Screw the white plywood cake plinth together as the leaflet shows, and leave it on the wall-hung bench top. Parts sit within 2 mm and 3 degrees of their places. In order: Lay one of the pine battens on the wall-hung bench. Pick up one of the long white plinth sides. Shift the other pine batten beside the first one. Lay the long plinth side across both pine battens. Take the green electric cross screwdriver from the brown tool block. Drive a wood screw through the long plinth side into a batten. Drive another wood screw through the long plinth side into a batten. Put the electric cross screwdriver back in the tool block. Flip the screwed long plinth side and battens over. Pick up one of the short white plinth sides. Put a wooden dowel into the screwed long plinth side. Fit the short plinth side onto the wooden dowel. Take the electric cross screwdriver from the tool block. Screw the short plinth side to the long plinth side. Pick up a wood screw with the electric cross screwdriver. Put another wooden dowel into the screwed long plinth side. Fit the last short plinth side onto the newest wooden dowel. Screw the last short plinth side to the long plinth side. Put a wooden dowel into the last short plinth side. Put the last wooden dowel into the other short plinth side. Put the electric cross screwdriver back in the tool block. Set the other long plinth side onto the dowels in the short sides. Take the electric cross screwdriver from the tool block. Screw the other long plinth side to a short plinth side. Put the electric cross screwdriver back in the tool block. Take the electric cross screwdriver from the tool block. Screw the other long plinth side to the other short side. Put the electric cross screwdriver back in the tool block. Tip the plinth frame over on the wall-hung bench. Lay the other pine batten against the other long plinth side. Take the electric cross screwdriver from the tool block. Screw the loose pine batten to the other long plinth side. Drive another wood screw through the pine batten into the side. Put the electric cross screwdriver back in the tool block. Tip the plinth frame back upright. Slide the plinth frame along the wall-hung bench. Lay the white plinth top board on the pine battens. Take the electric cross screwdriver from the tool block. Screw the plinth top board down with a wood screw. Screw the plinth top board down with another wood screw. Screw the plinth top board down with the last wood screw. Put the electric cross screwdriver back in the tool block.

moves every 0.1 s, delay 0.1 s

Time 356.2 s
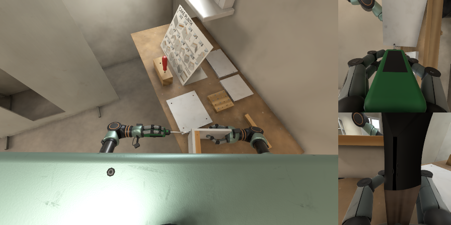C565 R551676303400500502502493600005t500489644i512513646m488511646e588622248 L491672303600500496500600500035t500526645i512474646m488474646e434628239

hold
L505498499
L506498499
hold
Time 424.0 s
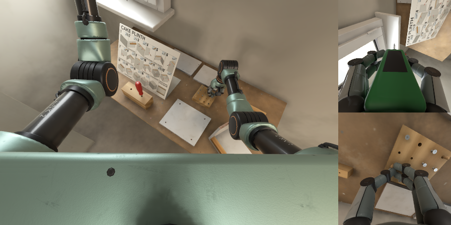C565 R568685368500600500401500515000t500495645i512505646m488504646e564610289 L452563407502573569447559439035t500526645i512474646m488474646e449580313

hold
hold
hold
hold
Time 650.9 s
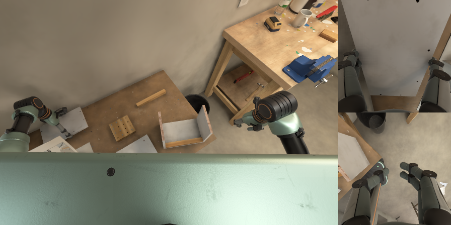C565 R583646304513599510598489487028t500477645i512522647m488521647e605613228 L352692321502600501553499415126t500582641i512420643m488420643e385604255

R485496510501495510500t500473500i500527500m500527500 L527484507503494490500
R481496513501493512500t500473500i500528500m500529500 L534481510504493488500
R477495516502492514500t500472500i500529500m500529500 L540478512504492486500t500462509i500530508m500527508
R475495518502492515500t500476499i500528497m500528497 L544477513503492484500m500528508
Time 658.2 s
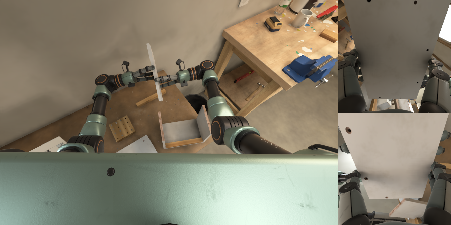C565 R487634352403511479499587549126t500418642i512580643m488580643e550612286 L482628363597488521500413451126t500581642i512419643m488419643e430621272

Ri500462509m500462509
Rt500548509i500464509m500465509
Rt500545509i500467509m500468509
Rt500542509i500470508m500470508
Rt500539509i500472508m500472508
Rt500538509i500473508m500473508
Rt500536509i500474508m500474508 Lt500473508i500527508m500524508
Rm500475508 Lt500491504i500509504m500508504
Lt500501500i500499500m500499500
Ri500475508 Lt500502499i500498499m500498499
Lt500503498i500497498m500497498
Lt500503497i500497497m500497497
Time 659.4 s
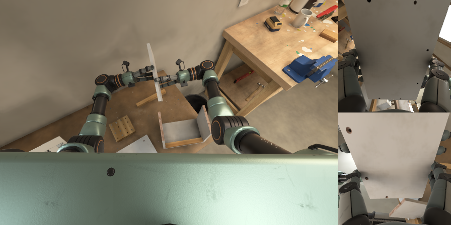C565 R487634352403511479499587549126t500418642i512581642m488581643e550612286 L482628363597488521500413451126t500584641i512417642m488416642e430621272

Ri500473508m500474508 Lt500508494i500493494m500492494
Lt500506495i500492493m500492493
Lt500504497i500495496m500496496
Li500500501m500501501
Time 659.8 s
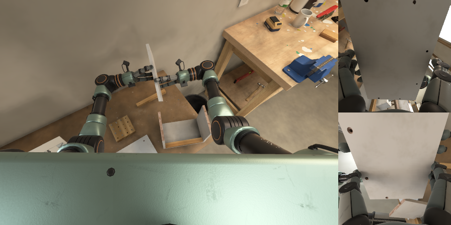C565 R487635352403511479499587549126t500419642i512581642m488581643e550612286 L482628363597488521500413451126t500590636i512411637m488410636e430621272

Rt500537509i500471508m500472508 Lt500499500
Lt500499501i500503502
hold
Rt500539509i500470509m500471509
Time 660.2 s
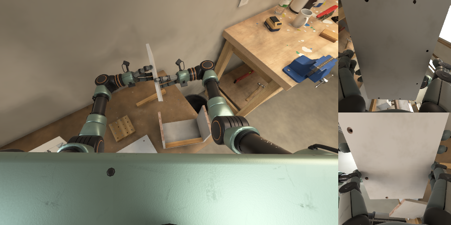C565 R487635352403511479499587549126t500419642i512581642m488581642e550612286 L482628363597488521500413451126t500590636i512411637m488410637e430621272

Rt500540509i500469509m500470509 Lm500501500
Rt500541509i500468509m500469509
hold
hold
Rt500540509i500469509
L500499498
hold
L501499498
L501499498
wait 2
R509496499502500498500 L496499498
R519493499505499496500 L491500497
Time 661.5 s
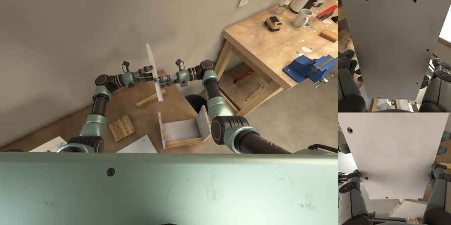C565 R487634352403511479499587549126t500419642i512581642m488581642e550612286 L482628363597488522500413451126t500590636i512412637m488412637e430621271

R531491499508499494500 L486501495
R540488500510498492500 L482500494
R547486501512498490500 L479498493
R551485501513498489500 L478494492
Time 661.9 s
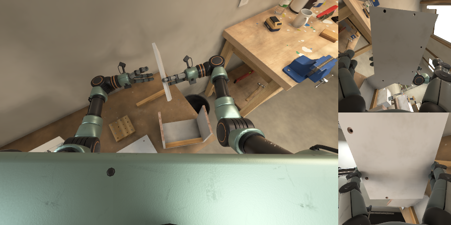C565 R501631353405524479507580559126t500419642i512581642m488581642e559614285 L476629361597489522500413451126t500590636i512412637m488412637e424621270

R554485500513497488500 L484486492500499500500
R555484500514497488500 L491477492
R554484501514497489500 L496473492501499500500
R554485501513497489500 L497472492
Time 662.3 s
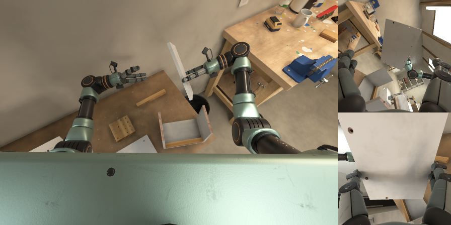C565 R524626354412544483518565574126t500419642i512581642m488581642e573612285 L469622358597489523501413451126t500590636i512412637m488412637e419621265

R553485501513498488500 L497473493
R554485501514498488500 L497473493500500500500
R553485500514497488500 L496472493
R553485500514497488500 L496472493
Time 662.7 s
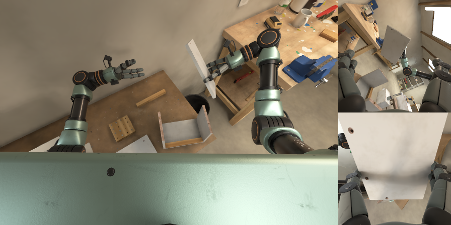C565 R547620355422562491525545586126t500419642i512581642m488581642e588608284 L468611356597489523502413451126t500590636i512412637m488412637e414620262

R548487500512498490500 L496475493
R544488500511498491500 L497478493500501499500
R537489500510499492500 L497481494
R528491499508499493500 L498484496500501499500
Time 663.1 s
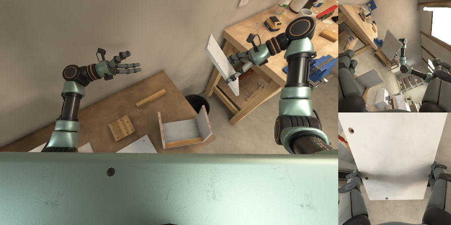C565 R566616356431573499527527592126t500419642i512581642m488581642e598603282 L467602354597489523502413451126t500590636i512412637m488412637e410619261

R520493499505499495500 L498488497
R513495499503499497500 L498492498
R507497499t500539509m500470509 L498496498
hold
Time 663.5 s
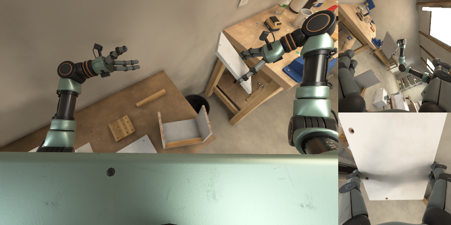C565 R576614356437578505528517595126t500419642i512581642m488581642e604600280 L466597353597489522501413451126t500590636i512412637m488412637e408618262

hold
hold
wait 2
R498497498
hold
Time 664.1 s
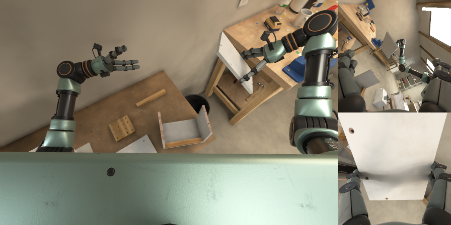C565 R576614356437578505528517595126t500419642i512581642m488581642e604600280 L466597353597488522500413451126t500590636i512412637m488412637e408618261

hold
hold
B499502501
B494508502
L498499498 B488517505
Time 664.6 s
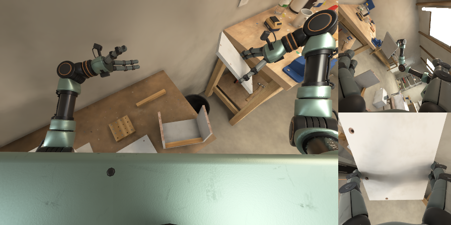C565 R575614356437578505528517595126t500419642i512581642m488581642e604600280 L466597353597488522501413451126t500590636i512412637m488412637e408618261

B481525508
B475533510
B470541512
B466546514
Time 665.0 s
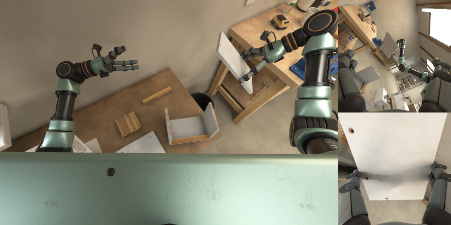C565 R575614355437578504528517595126t500419642i512581642m488581642e603600279 L465597352597489522501413451126t500590636i512412637m488412637e406618260

B462551516
B460554517
R498497498501500500500 B460554517
B458555518
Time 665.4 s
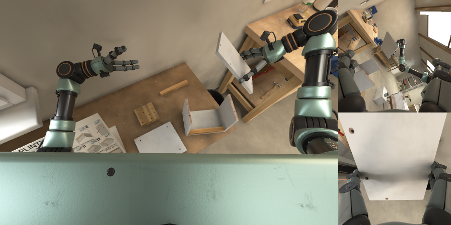C565 R575614356437578505528517595126t500419642i512581642m488581642e604600280 L466597353597488522500413451126t500590636i512412637m488412637e408618261

B459554517
B462550516
B467545514
B471539513
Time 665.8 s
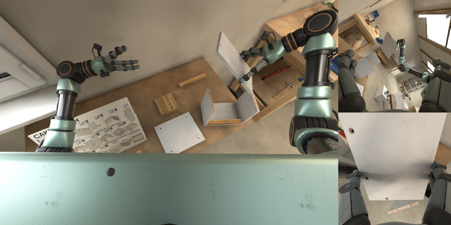C565 R576613356437578505528516595126t500419642i512581642m488581642e603600280 L466597353597488522500413451126t500590636i512412637m488412637e407618260

B476533510
B481525508
B487517505
B494509503
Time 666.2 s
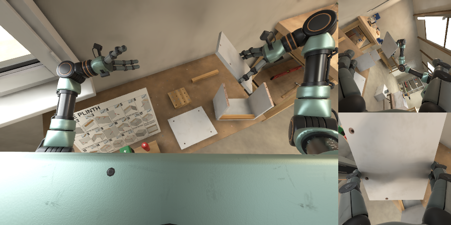C565 R576613357437578505528516595126t500419642i512581642m488581642e605600281 L466597353597488522500413451126t500590636i512412637m488412637e410618262

hold
hold
hold
hold
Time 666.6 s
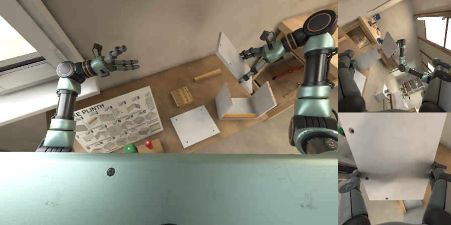C565 R575614356437578505528516595126t500419642i512581642m488581642e604600280 L466597353597488522501413451126t500590636i512412637m488412637e408618261

hold
hold
hold
hold
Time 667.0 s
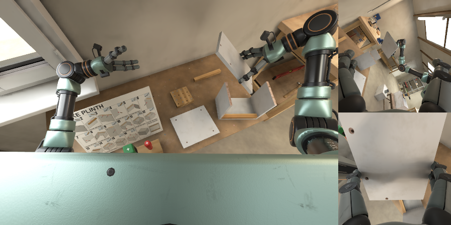C565 R576614356437578505528516595126t500419642i512581642m488581642e605600280 L466597353597488522500413451126t500590636i512412637m488412637e408618262

hold
hold
R506502496501499498500
R512508492501497495500
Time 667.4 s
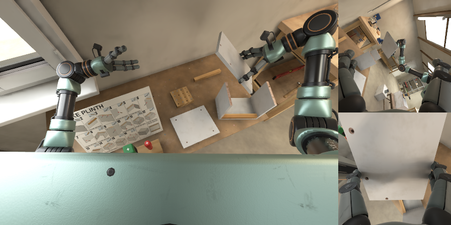C565 R575614356437578505528516595126t500419642i512581642m488581642e604600280 L466597353597488522501413451126t500590636i512412637m488412637e408618261

R520514489501496491500
R527519488501494488500
R533524486501493486500t500538509i500469509
R536527484502493485500
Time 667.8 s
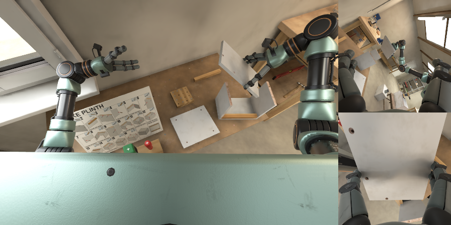C565 R586622352449586502522511597126t500419642i512581642m488581642e608600276 L466597353597488522500413451126t500590636i512412637m488412637e408618261

R537527483502493484500
R538527483502492484500
R536526483501492485500
R533525484501493485500
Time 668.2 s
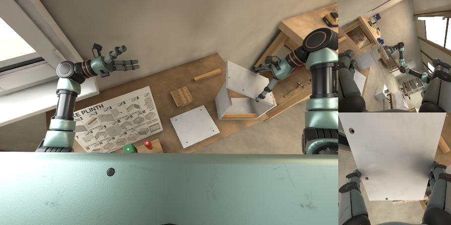C565 R600633346467594500515505599126t500419642i512581642m488581643e611600270 L466597353597488522500413451126t500590636i512412637m488412637e408618261

R529522487502494487500
R527520487502494488500
R523516489501495490500t500537509m500471508
R518513490501496491500
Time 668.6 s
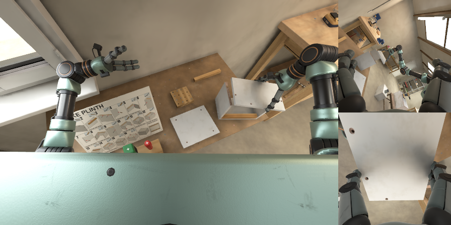C565 R614644341486599500505501600126t500419642i512581643m488581643e614601263 L466597353597488522500413451126t500590636i512412637m488412637e408618261

R515510492501497493500
R512508494500497495500
R508505496500498496500
R504503496
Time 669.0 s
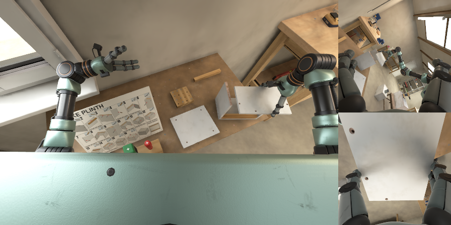C565 R621649338497600500500500600126t500419642i512580643m488580643e616601259 L466597353597488522500413451126t500590636i512412637m488412637e408618262

R502500497501499499500t500539509m500470508
hold
R499497499500500500500
hold
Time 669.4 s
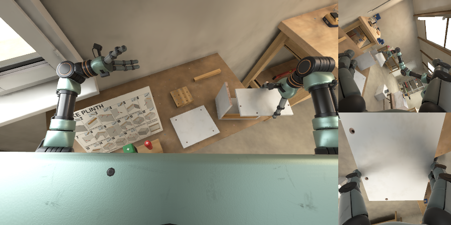C565 R623651337499600501498499600126t500419642i512580643m488580642e616601258 L466597353597488522500413451126t500590636i512412637m488412637e408618262

Rt500540509i500468509m500469509
R499498499
hold
R495498498
R490497498500500501500
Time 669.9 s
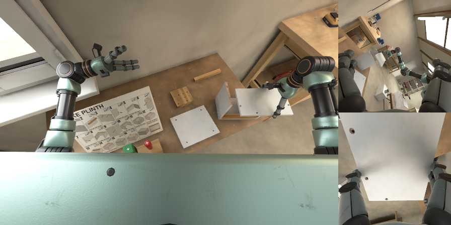C565 R623651337500600500499500600126t500419642i512580643m488580643e616602258 L466597353597488522500413451126t500590636i512412637m488412637e408618262

R484497498t500538509i500469508m500470508
R480497498499500502500
R479497498499500502500
R481496499
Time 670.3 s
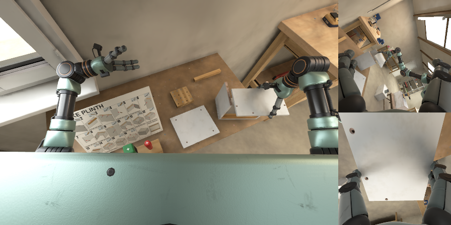C565 R617650337498600499499501600126t500418642i512580643m488580643e614604258 L466597353597488522501413451126t500590636i512412637m488412637e408618262

R485496498500499501500
R487497498500499502500t500540509
R491498498
R494498499
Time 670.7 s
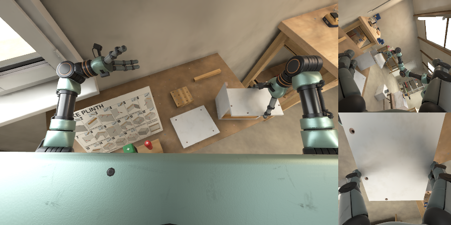C565 R610650337496600499498501600126t500418642i512580643m488580643e611606259 L466597353597488522500413451126t500590636i512412637m488412637e408618262

hold
hold
hold
hold
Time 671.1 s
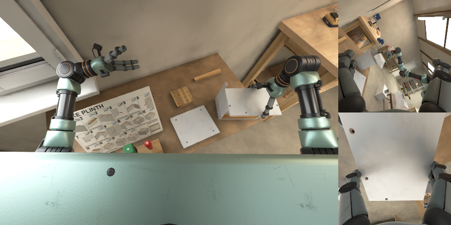C565 R609650337496600499498501600126t500418642i512580643m488580643e610607259 L466597353597488522500413451126t500590636i512412637m488412637e408618262

hold
R501498503
R502498508
R504498514499500500500
R506498518
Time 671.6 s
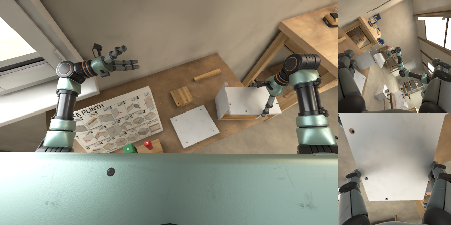C565 R610650339496600499498501600126t500418642i512580643m488580643e609607261 L466597353597488522501413451126t500590636i512412637m488412637e408618262

R507498521500501499500
R508498521
R507498519
R505498516
